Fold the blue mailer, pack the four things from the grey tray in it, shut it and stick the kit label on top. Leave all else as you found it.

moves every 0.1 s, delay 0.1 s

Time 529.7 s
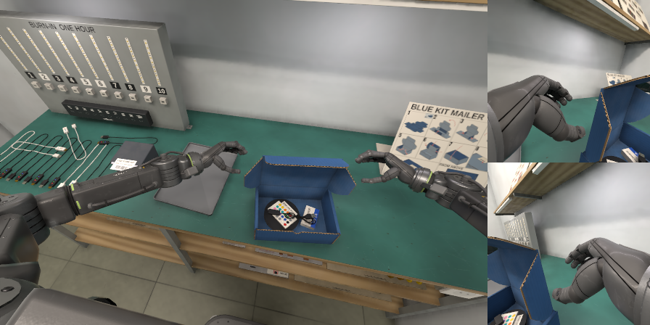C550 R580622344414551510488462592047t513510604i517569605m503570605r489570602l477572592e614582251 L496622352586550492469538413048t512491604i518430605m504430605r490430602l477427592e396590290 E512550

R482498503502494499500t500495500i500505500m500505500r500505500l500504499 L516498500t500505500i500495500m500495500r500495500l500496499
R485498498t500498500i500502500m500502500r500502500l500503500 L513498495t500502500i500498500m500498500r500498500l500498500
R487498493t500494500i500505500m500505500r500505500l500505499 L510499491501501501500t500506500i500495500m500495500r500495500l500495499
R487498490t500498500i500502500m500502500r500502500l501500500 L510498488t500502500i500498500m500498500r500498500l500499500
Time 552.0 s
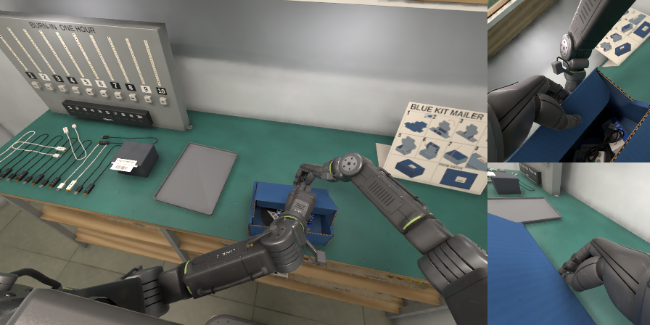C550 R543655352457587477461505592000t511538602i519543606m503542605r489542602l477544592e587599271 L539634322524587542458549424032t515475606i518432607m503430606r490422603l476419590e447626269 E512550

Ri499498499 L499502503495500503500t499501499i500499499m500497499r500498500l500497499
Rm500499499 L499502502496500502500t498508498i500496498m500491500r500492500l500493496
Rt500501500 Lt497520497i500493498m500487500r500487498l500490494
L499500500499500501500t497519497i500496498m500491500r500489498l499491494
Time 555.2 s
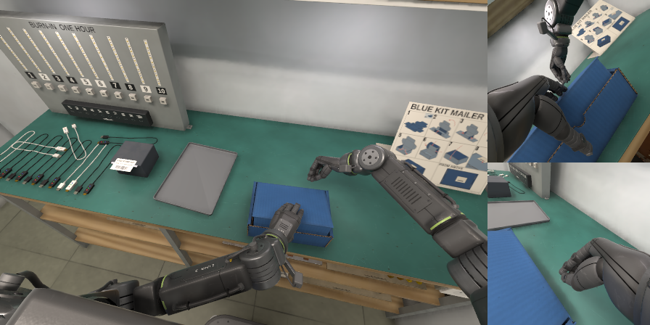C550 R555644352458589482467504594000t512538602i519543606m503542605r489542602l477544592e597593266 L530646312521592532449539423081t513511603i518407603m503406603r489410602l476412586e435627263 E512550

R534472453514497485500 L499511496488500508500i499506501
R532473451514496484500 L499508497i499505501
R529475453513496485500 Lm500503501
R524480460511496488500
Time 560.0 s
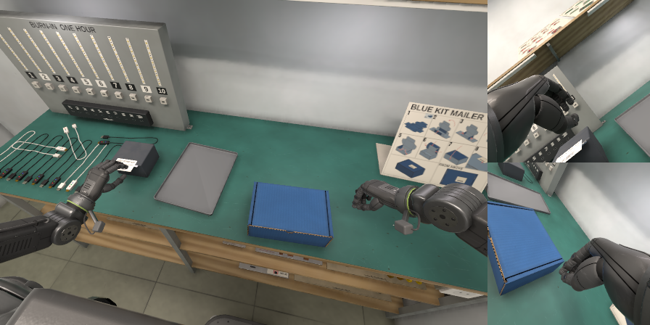C550 R573629319486599505462490592000t512537603i519543606m503542605r489542602l477544592e622576230 L404635352533554578481584450019t513473603i517440605m503443605r490441602l477439592e374574261 E512550

L441508503506483499500m500499500
L452507502505485500500
L469505501503490500500
L484503500502494500500
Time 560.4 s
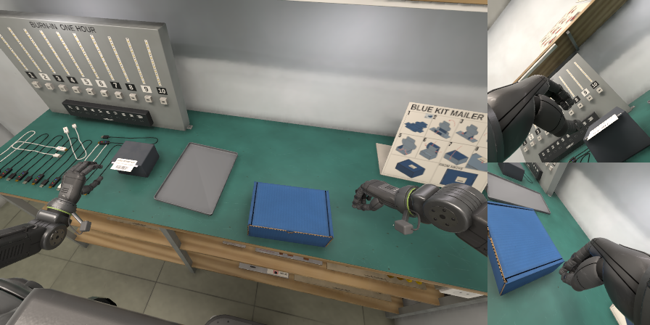C550 R573629319486599505462490592000t512537603i519543606m503542605r489542602l477544592e622576230 L384637354519548586490588454026t512480605i517441605m503441605r490441602l477439592e376580259 E512550

hold
hold
hold
hold
hold
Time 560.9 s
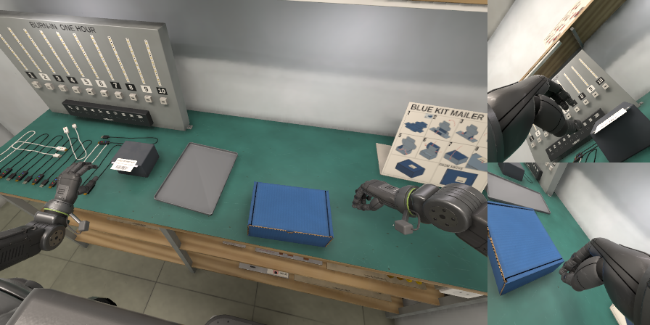C550 R573629319486599505462490592000t512537603i519543606m503542605r489542602l477544592e622576231 L382637354516547587492589454026t512480605i517441605m503441605r490441602l477439592e377582259 E512550

hold
R501500498 L502500498
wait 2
L501499499
hold
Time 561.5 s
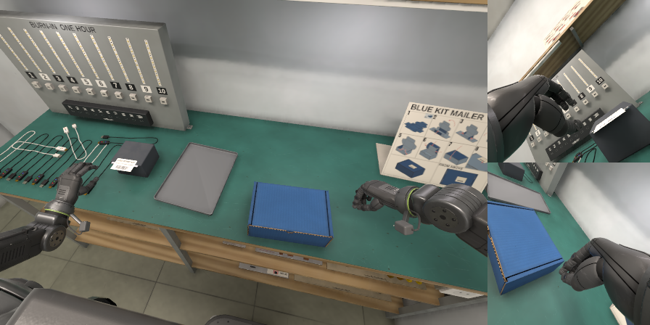C550 R573630319486599505462490592000t512537603i519543606m503542605r489542602l477544592e622576230 L382638354516547587492588454026t512480605i517441605m503441605r490441602l477439592e377582259 E512550

hold
L502508505501500500500i500501500m500501500r500501500l500501500
L503518511t501499500i500502500
L505527516502500500500t501495499r500501500
L506530519502500500500t500498500m500502500r500502500l500502500
L507526520502500500500t500496499i500501500m500501500
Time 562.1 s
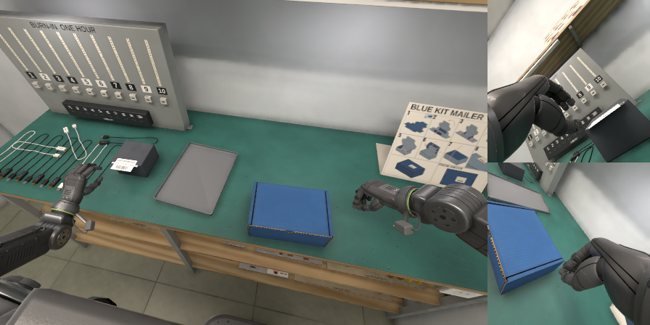C550 R573629319487599505462490592000t512537603i519543606m503542605r489542602l477544592e622576230 L383642357516546588492589455024t513479604i517443605m503442605r490441602l477440592e380589260 E512550

L507519521t501492498i500504499m500502499
L506511520t500499500i500501500m500501500
L505505519t500496499i500503499m500502499r500501500l500501500
L504502518t500502501i500499501m500499501
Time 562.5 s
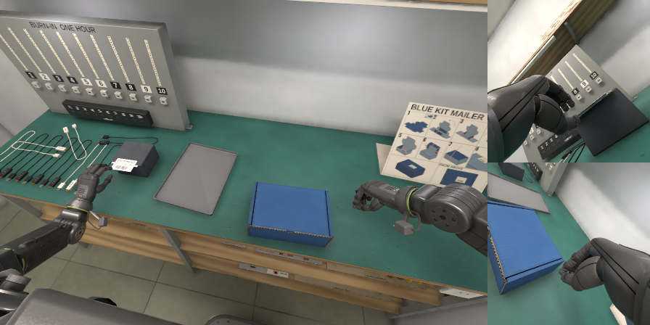C550 R573630319487599505462490592000t512537603i519543606m503542605r489542602l477544592e622576230 L385650364517544588492590457015t513472603i517445605m503444605r490443602l477441592e389599267 E512550

L503501517t500494499i500503500m500501500
L503500512t500502501i500499501m500499501
Lt500504501m500501500
hold
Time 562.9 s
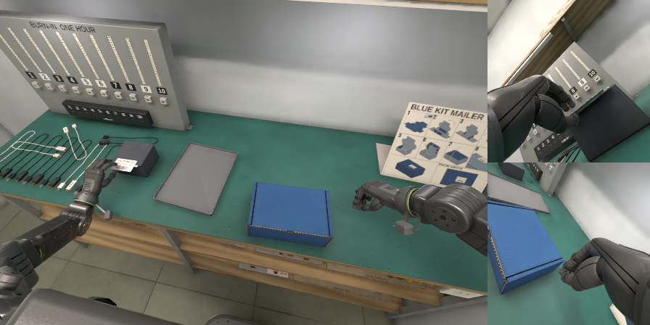C550 R573630319487599505462490592000t512537603i519543606m503542605r489542602l477544592e622576230 L386650369516544588492590457013t513471603i517446605m503444605r490444602l477442592e393601272 E512550

Lt500499501i500503500m500503500r500503500l500503500
Lt500496500i500506500m500505500r500505500l500505500
Lt500495500m500505500r500505500l500506500
Lt500495500i500506500m500505500r500505500l500506500
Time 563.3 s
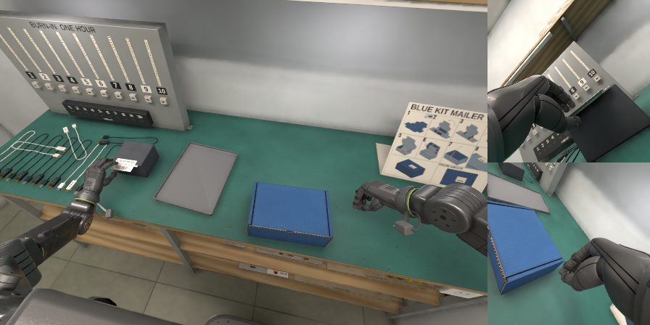C550 R573630319486599505462490592000t512537603i519543606m503542605r489542602l477544592e622576230 L386650370516544588492590457013t513473605i517448606m503447605r490447602l477445592e394602272 E512550

Lt500496500i500506500m500505500r500505500l500506500
L500499499t500495500i500506500m500505500r500505500l500506500
Lt499495500i500506500m500505500r500505500l500506500
Lt499495500i500503499m500505500r500505500
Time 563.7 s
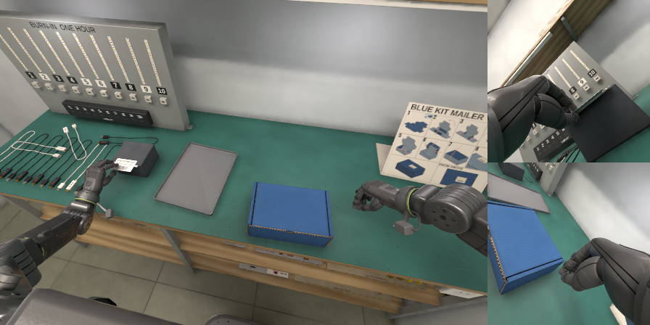C550 R573630319486599505462490592000t512537603i519543606m503542605r489542602l477544592e622576230 L386650370516544588492590457002t513468605i517454606m503453605r490453602l477452592e394602272 E512550

Lt500493497i500507497m500501499r500507500l500505499
Lt502484492i499510495m501503497
R500499499 Lt503477488i499513494m501505496
Lt503478489l500501500
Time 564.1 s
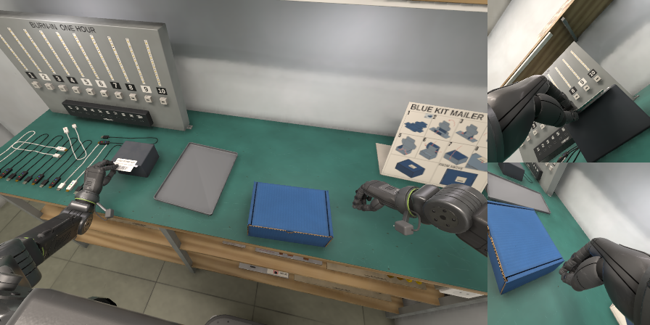C550 R573630319486599505462490592000t512537603i519543606m503542605r489542602l477544592e622576230 L386650370516544588492590457000t513466604i517457606m503456605r490460603l477458592e393602273 E512550

Lt503480490i500513494
Li500513494
Li501513494m500504498
hold
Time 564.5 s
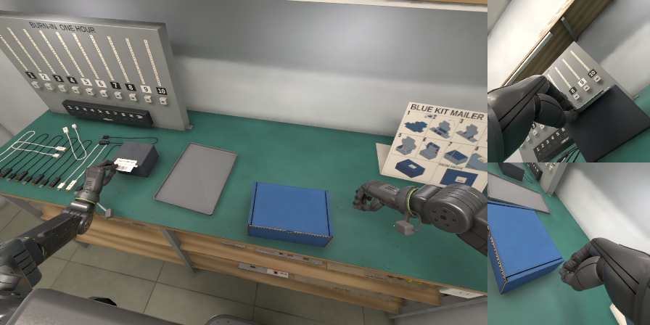C550 R573629319486599505462490592000t512537603i519543606m503542605r489542602l477544592e622576230 L386650370516544588492590457000t513464604i517457606m504456604r490461602l477459592e393602273 E512550

hold
L500498499499500500500
L500495499497500500500
L500491500495500500500
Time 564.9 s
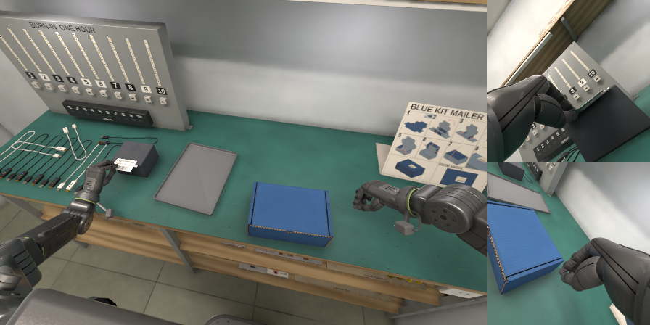C550 R573629319486599505462490592000t512537603i519543606m503542605r489542602l477544592e622576230 L386650370516544588492590457000t512464604i514457605m504456604r490461602l477459592e393601272 E512550

L502488500494500501500
L503486500494500501500
L504485501495500501500
L505483500497500501500t505477489i502508496
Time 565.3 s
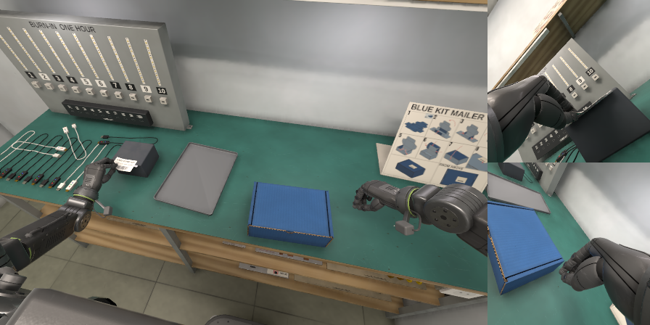C550 R573629319486599505462490592000t512537603i519543606m503542605r489542602l477544592e622576230 L387648370516550585491587451000t511467604i515460604m504456604r490461602l477459592e389597269 E512550

L505479499
L501472495t507475488i501505497m500503499
L496464490500501500500t507474488i500504498m500504498
L493460487i499506498m500506497
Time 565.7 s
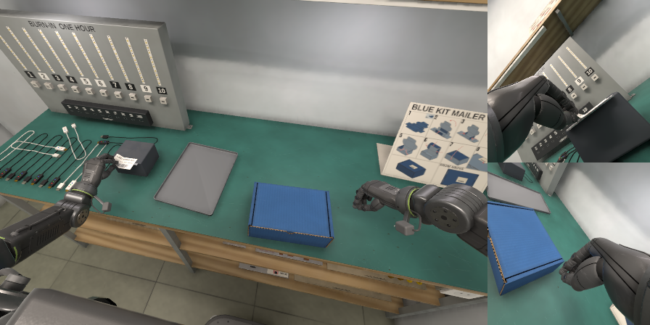C550 R573629318487599505462490592000t512537603i519543606m503542605r489542602l477544592e623576229 L388644370515553584490585448000t510467604i518461604m504455605r490461602l477459592e385593266 E512550

L493467489t506480490i499511495m500508496
L496478494t505482491i498514493
hold
hold
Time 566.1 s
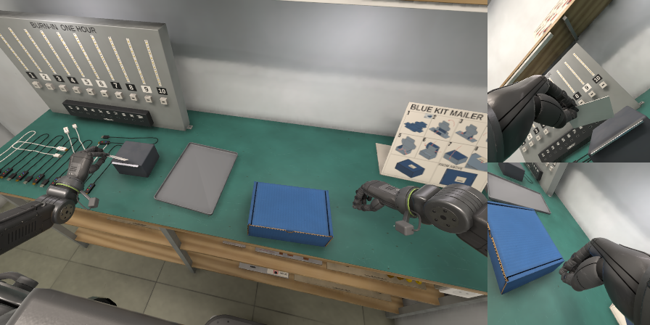C550 R573629319486599505462490592000t512537603i519543606m503542605r489542602l477544592e622576231 L386633368515553583490585448000t513463603i520457606m503454605r490461602l477459592e378583263 E512550

hold
Lt506481491i501515494m501507497l500501500
hold
hold
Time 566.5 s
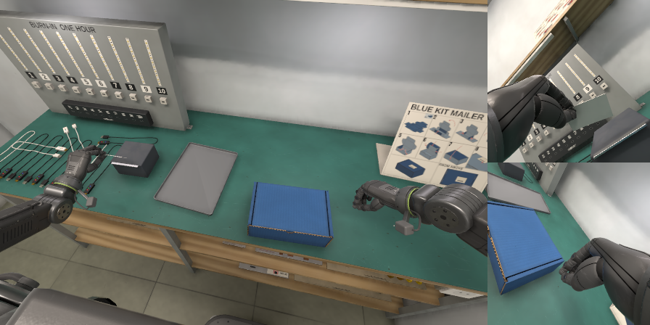C550 R573629319486599505462490592000t512537603i519543606m503542605r489542602l477544592e622576230 L386632368516553583490585448000t512463603i516456606m503455605r490461602l477459592e377582263 E512550

L514499495501500499500
L530499491501501498500
L548499485502502497500e499501492
L560498482502503496500
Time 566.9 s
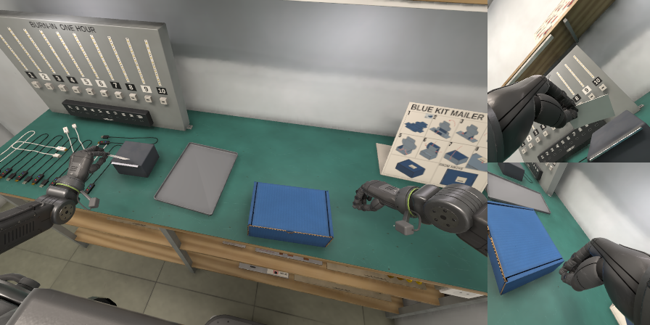C550 R573629319487599505462490592000t512537603i519543606m503542605r489542602l477544592e622576230 L389632367516552584491585448000t513463603i519457606m504455605r490461602l477460592e377582262 E512550

L567498480503503496500
L569498479503503496500
L569498479503503496500
L569498479503503496500
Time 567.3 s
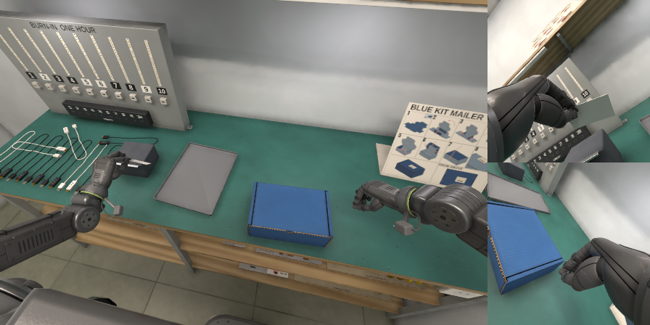C550 R573630319486599505462490592000t512537603i519543606m503542605r489542602l477544592e622576230 L409632361520549585493587451000t513463603i519457606m504455605r490461602l477460592e378585258 E512550

L570498479502504496500t505481491m500508495e514529490
L570498479502504495500e518531492
L570498479503504495500e521533493
L570498479503504495500m501506497
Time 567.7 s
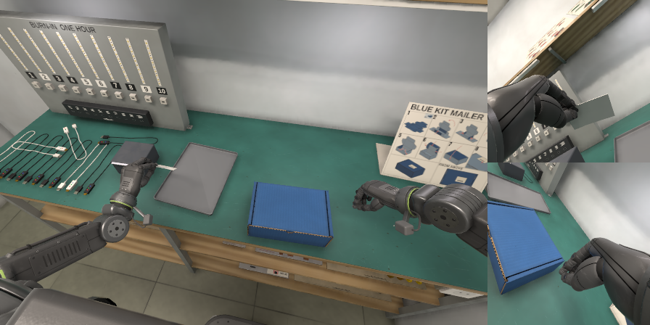C550 R573629319486599505462490592000t512537603i519543606m503542605r489542602l477544592e622576230 L432631354525546585496588453000t513464603i519457606m503455605r490461602l477460592e382594254 E512550

L571498479503504496500
L571498479503504496500
L571498479503504496500
L570498480503504495500
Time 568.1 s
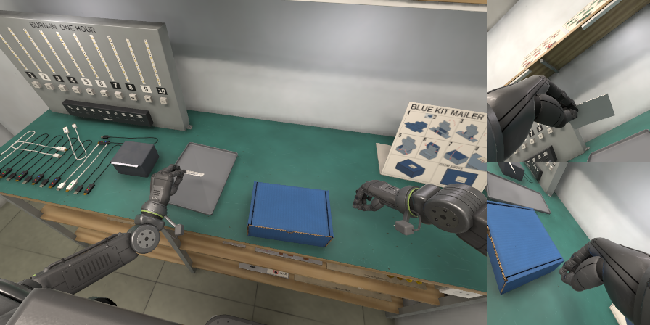C550 R573629319486599505462490592000t512537603i519543606m503542605r489542602l477544592e622576230 L455631347530543585498590456000t513463603i519457606m504455605r490461602l477460592e391606251 E512550

L570498479503504495500e542532498
L570498480503504495500e544530499
L571498479503504496500e546528500
L571499479502504496500t505482491i497516493m500507496e548526500
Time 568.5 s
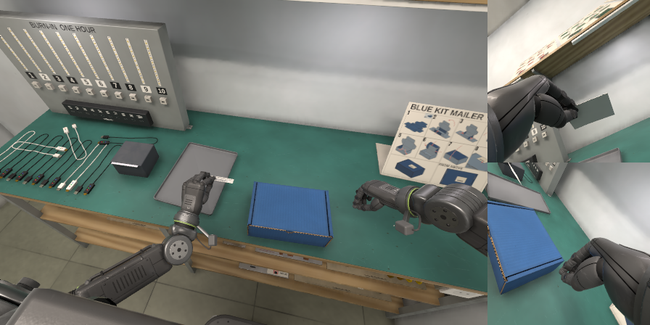C550 R573629319486599505462490592000t512537603i519543606m503542605r489542602l477544592e622576230 L477630341535538586502591459000t514463603i519457606m504455605r490461602l477460592e404617249 E512550

L571498479503504496500e550523501
R497500500 L570499479502503496500e551520502
R486503502 L570498480503503495500
R471507504 L568500480502504496500
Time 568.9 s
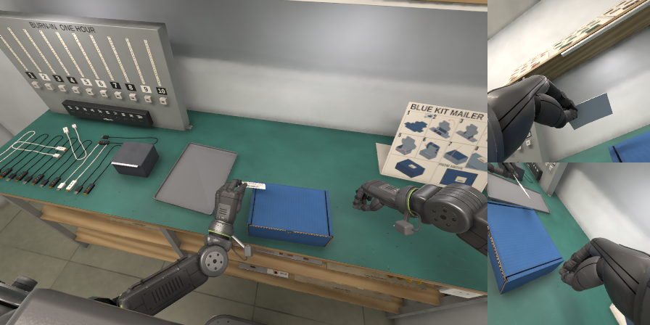C550 R573629319486599505462490592000t512537603i519543606m503542605r489542602l477544592e622576230 L500630334539534586504592461000t513464603i517456606m503456604r490461602l477460592e420625249 E512550

R455511507 L560506482503504496500
R445513509 L549515484503503497500
R446512509 L532526488503502498500
R454510508 L516532492503502498500
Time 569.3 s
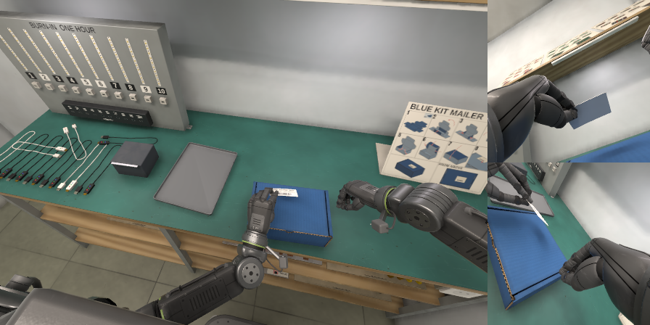C550 R561633322486599505462490592000t512537603i519543606m503542605r489542602l477544592e618584236 L520632328543530585508593464000t513464603i517456606m503456604r490461602l477460592e436629250 E512550

R470506504 L505529494500501499500
L500521494498501500500
L499515493495500501500
L499512493494500501500
